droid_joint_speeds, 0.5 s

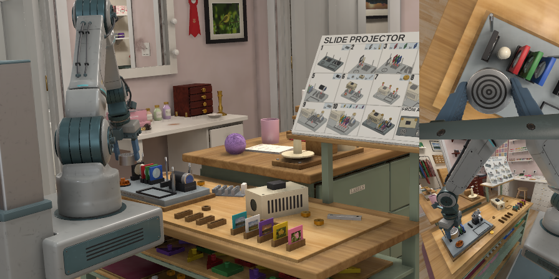R joints -41 36 0 99 -10 31 26, 506 374 130, 24 10 -96, 40 -92 0, 57. Torso joints 509. Base. Camera -792 -1128 505, 74 65 -17, 65 -76 -5

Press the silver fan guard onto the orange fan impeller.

[-0.09, 0.04, -0.04, 0.13, -0.03, -0.17, 0.10, 0.57, 0.000, 0.000, 0.000, 0.000]
